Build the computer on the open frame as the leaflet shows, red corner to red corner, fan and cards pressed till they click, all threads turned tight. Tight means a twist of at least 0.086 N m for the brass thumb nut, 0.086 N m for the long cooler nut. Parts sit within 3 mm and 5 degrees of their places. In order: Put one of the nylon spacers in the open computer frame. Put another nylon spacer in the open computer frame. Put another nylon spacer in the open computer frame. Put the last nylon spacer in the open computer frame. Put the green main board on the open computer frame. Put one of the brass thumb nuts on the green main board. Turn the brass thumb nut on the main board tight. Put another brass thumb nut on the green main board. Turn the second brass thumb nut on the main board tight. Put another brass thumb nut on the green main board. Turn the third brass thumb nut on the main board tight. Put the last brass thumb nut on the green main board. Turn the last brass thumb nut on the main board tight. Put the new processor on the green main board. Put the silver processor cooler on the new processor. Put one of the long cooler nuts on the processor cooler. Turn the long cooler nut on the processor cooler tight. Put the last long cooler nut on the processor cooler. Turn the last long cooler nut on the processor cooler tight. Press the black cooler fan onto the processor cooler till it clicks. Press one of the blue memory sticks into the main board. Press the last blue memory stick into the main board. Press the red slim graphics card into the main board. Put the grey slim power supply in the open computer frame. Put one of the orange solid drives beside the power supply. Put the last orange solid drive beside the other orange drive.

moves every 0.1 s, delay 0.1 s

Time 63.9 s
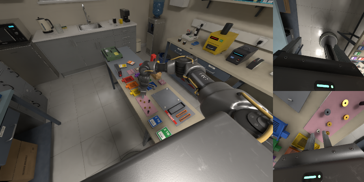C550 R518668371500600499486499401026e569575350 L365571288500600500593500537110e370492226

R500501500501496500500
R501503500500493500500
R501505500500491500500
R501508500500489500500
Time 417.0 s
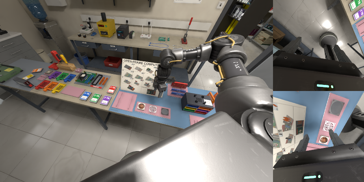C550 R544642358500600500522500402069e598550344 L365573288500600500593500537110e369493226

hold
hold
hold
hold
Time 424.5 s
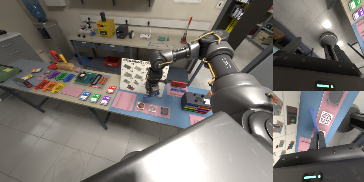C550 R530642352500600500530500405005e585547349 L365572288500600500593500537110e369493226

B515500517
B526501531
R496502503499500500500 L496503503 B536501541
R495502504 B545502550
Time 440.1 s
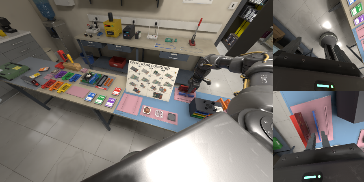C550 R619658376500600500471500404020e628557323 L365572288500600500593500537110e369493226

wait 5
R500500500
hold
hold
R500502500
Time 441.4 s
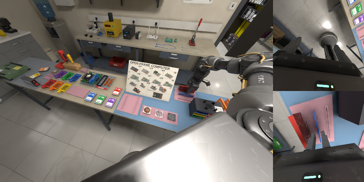C550 R619661376500600500470500405020e627558325 L365572288500600500593500537110e370493226

R501519501
R501518500
R501516500
R500511500
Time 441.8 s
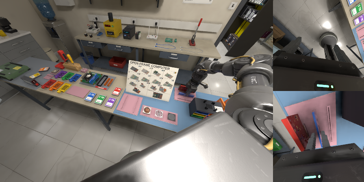C550 R620669377500600500470500405020e625562327 L365572288500600500593500537110e370493226

R500507500
hold
hold
R500500499500500500480
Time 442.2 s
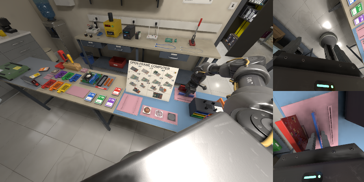C550 R620672377500600500470500405020e624564328 L365572288500600500593500537110e369493226

hold
hold
R500499500
hold
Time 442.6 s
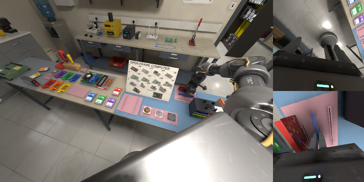C550 R620672377500600500470500405005e624564327 L365572288500600500593500537110e369493226

hold
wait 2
R500479500
R499460500
R496456496
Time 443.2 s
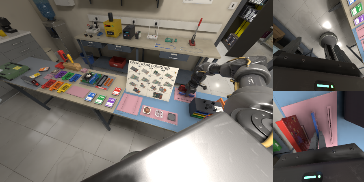C550 R620669377500600500470500405005e625562326 L365572288500600500593500537110e369493226

R492461492499498500500
R484469486499496500500
R477478481499494500500
R470483476500492500500e509491490 Le500500499
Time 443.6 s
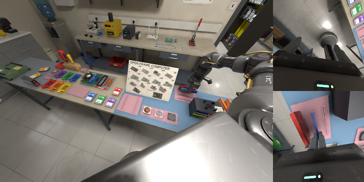C550 R616652374500600500472500404005e631555321 L365572289500600500593500537110e370493226

R465486472500490500500
R459487470500489500500
R457488471499489500500
R454489474499489500500
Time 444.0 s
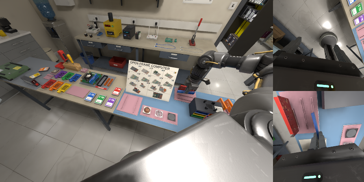C550 R601646362500600501486501401005e634553317 L365572288500600500593500537110e369493226

R451489478499489500500
R450490482499489500500e480490522
R449489486499489501500
R448489489499489501500
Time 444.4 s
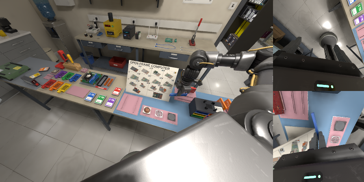C550 R581641353501600501503501400005e628550323 L365572288500600500593500537110e369493226

R448489492499489500500
R446490494500489500500e458488530
R447492496500489501500e454482527
R453494497500490500500e457484523
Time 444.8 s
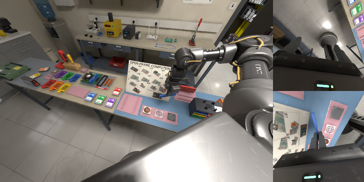C550 R559636349501600500519500402005e613546336 L365572288500600500593500537110e370493226

R459495498500492500500e460490519
R471498498500495501500e474496511
R483500499500497501500
R494500500500498500500
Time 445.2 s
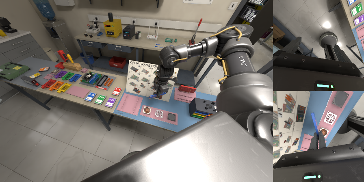C550 R542634349500600500530500405005e597541344 L365572289500600500593500537110e370493226

hold
R500500500
hold
B501500501
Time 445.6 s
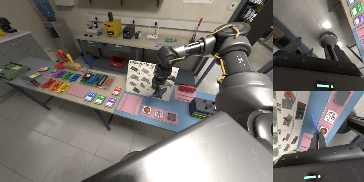C550 R539634349500600500532500405005e594540345 L365571288500600500593500537110e370492226

B506500507
B516500518
B529501528
R496501503 L495503503 B540501535
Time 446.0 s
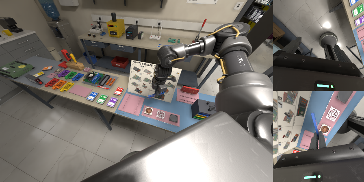C549 R539634349500600501532501405005e593540346 L365570289500600500593500537110e369492227

B549501543
L497503504 B556501553
R499500500 B562502563
L498500499 B563502567
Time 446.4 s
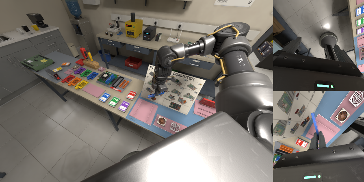C550 R539634349500600500532500405005e594540345 L365571288500600500593500537110e369492226

L497500497 B564502570
B564503572
B561503570
B555502563
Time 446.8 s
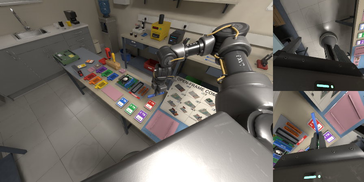C550 R539634349500600500532500405005e594540345 L365571288500600500593500537110e370492225

B546501552
B538501544
L503498496 B526500532
R503498497 L503498497 B514500518
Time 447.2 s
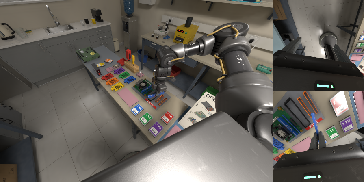C550 R539634348501600500532500405005e595540344 L365571288501600500593500537110e370492224

hold
R504499497 L504497498
hold
hold
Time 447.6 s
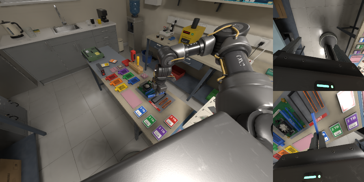C550 R539634349500600500532500405005e594540345 L365571288500600500593500537110e370492226

hold
hold
hold
hold
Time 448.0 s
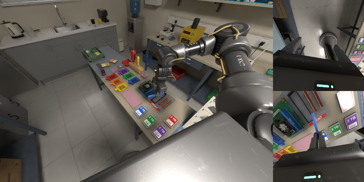C550 R540634348500600500532500405005e595540345 L365571288500600500593500537110e370492226

hold
hold
R500503505500499500500
R500506510500497500500
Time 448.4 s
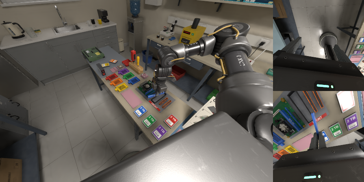C550 R539634349500600500532500405005e594540345 L365571289500600500593500537110e370492226

R500511519500495500500
R501517527500493500500
R502522534500491500500
R502524538501489500500
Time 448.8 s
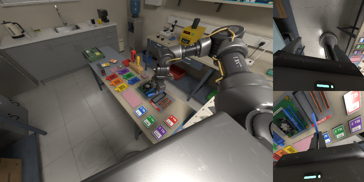C550 R540639356501600500539499408005e593543346 L365571289500600500593500537110e370492226

R501526539501489500500
R501526537501490500500
R502527533501491501500e484512505
R501528529501492501500e483515505
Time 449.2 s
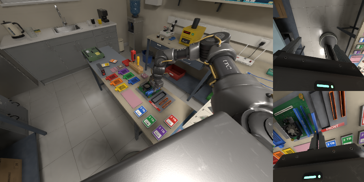C550 R541650372501600500552499415005e588550348 L365571288500600500593500537110e370492226

R501527522500494500500e483518504
R501524515500496500500e486515503
R500518509501497500500e491512502
R500511505e495507501
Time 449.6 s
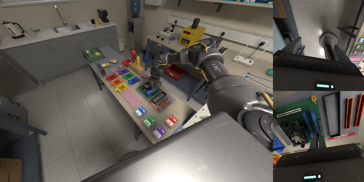C550 R541661382500600499560499420005e580557350 L365571288500600500593500537110e370492226

Re498504501
R500501500
hold
hold
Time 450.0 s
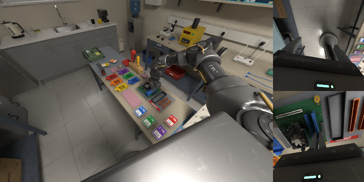C550 R541664383500600500561500421005e579559351 L365571288500600500593500537110e370492226

hold
hold
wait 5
R499501500500501500500
R499503500
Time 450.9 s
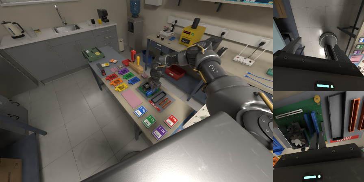C550 R541664383500600500561500421005e579559351 L365571288500600500593500537110e370492226

R500505500
R501505500
R500505500
R500505500
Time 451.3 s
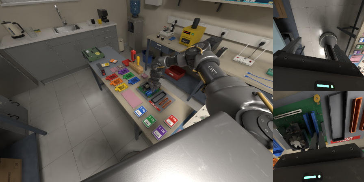C550 R541666383500600500561500420005e579560351 L365571288500600500593500537110e370492226

R500504500
R500503500
hold
hold
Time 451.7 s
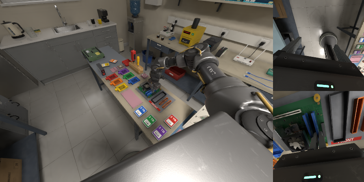C550 R541667384500600500561500420005e578561351 L365571288500600500593500537110e370492226

R500503500
R500505500
R500507500
R500509500
R500510500
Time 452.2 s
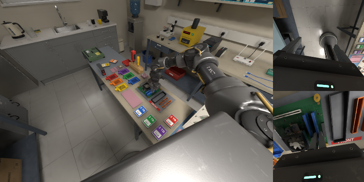C549 R541668384500600501560500420005e578562351 L365571289500600500593500537110e370492227

R500511500
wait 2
R500514499
R500516499
R500517499
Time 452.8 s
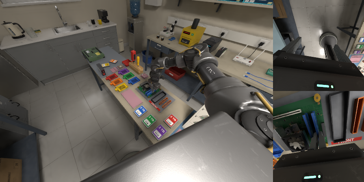C549 R541668385500600501561501420005e578562352 L365571289500600500593500537110e370492227

R500518499
R500519499499500500500
R500520499
hold
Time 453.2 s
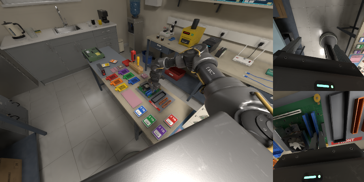C549 R541668385500600501561501420005e577562352 L365571289500600500593500537110e370492228

hold
R500512499
R500504499
R500501499
R500498499
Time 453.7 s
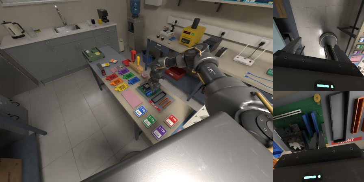C550 R541668384500600500561500420005e578562350 L365571288500600500593500537110e370492226

hold
hold
hold
hold
R500499500
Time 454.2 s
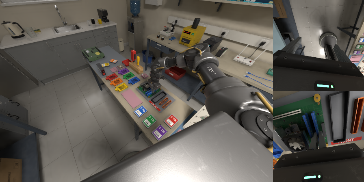C550 R541668383500600500561500420005e578562350 L365571288500600500593500537110e370492226

hold
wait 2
R500500499500500500510
R500500499500500500508
hold
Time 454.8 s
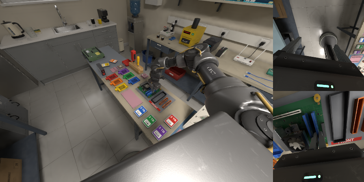C550 R541668384500600500561500420005e578562350 L365571288500600500593500537110e370492226

hold
R500493500
R500477499
R499464496500501500500
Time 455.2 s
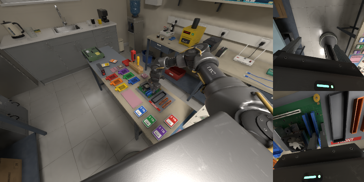C550 R541667383500600500561500421013e578561351 L365571288500600500593500537110e370492226

R499463490500502500500
R498467485499504500500
R496470477499507500500
R495475471500508500500
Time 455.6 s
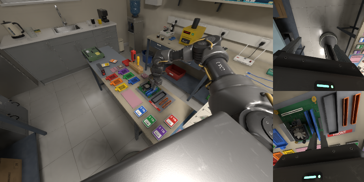C550 R540652380500600500558500419013e584552350 L365571288500600500593500537110e370492226

R494480466500509500500e511486496
R494484463499510500500
R494489465499510500500
R495494471499508500500
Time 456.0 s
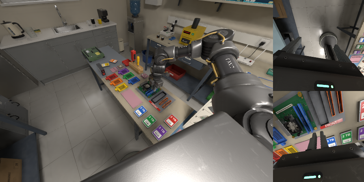C550 R538642366500600501547500411013e589546348 L365571288500600500593500537110e370492226

R496499480499505500500
R498501489499503500500
hold
R500500499
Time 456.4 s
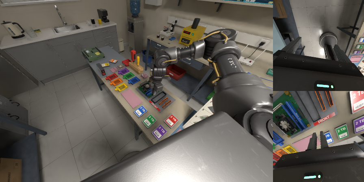C550 R536641357500600500539500408013e590546347 L365571288500600500593500537110e370492226

R500500499500500500500
hold
R500500500
B499500499
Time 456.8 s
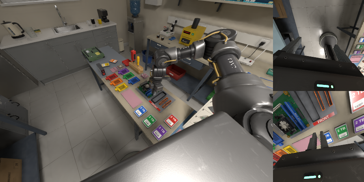C550 R536641357500600500538500408013e590546347 L365571288500600500593500537110e370492226

B494500491
B485500479
R502499498 L502499499 B476501464
B469501452
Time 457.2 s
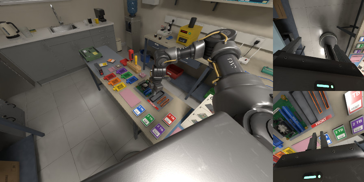C550 R537641356500600499538499408013e589546348 L365571288501600500593500537110e371492224

R505498497 B462502442
L503498499 B456503434
B451504427
R500500499 L500500499 B448504424
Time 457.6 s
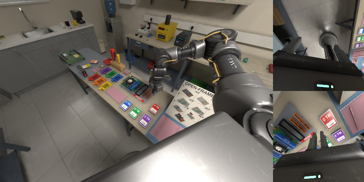C550 R536641356500600500538500408013e585546352 L365571289500600500593500537110e369492224

B447504424
R500499498 B446504423
B446504423
B450504427
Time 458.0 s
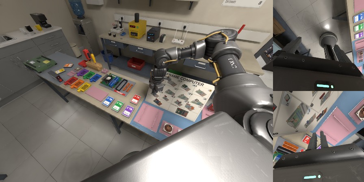C550 R537641356500600500538500408013e586546352 L365571289500600500593500537110e369492225

B454504434
B459503443
B466502455
R497500501 B474502466
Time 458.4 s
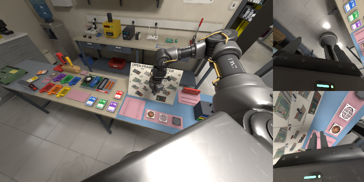C550 R536641357500600500538500408013e587546351 L365570289500600500593500537110e368492226

R496500501 L496502501 B482501476
L496502501 B491501488
R497501502
hold
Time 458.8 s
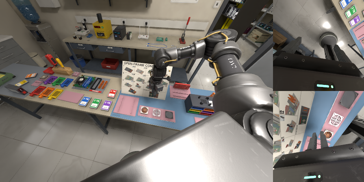C549 R536641357500600500538500408013e590546348 L365570289500600500593500537110e369492227

hold
hold
hold
hold
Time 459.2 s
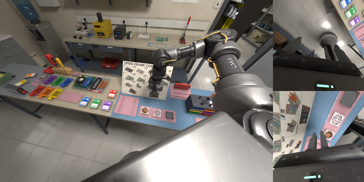C550 R536641356500600500538500408013e590546347 L365571289500600500593500537110e370492226

hold
hold
hold
hold
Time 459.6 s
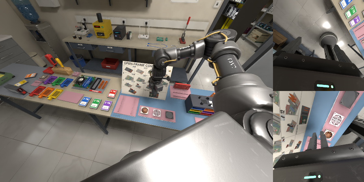C550 R536641357500600500538500408013e590546347 L365571289500600500593500537110e370492226

R506500499500501500500 B500500500
R514500499500502500519
R525500500500504500500
R536501500500507500500
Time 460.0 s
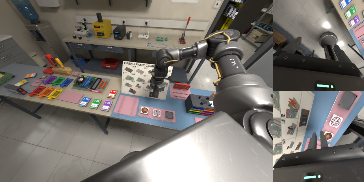C550 R540641356500600500536500407013e593546347 L365571289500600500593500537110e370492226

R546501501500509500500
R552501502500510500500
R552501505500510500500
R553502509500510500500e538500475
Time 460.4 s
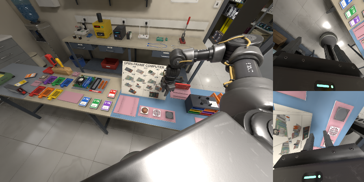C550 R560641357500600500524500403032e609548339 L365571289500600500593500537110e370492226

R551502515500510500500
R547501520500511500500
R546501525500511499500
R543501530500510499500
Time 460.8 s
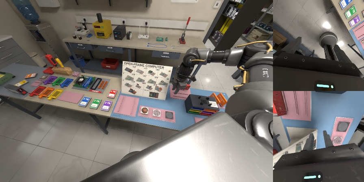C550 R581643364499600499508500400032e623549329 L365571289500600500593500537110e370492226

R540502535501510500500
R537503539501511500500
R533504541500510499500
R529505541500509499500e477501519
